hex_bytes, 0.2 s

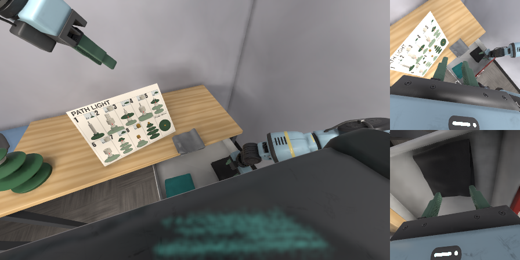R 202 679 309, -17 98 11, 38 17 -91, 66. L -206 115 310, 28 83 49, 87 0 -50, 35. Base. Head -17 49. Camera 1432, 0 75 66, 100 0 0

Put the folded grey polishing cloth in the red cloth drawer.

6A67527479887CD7BE6EB800800800800800800AF8800800800800800
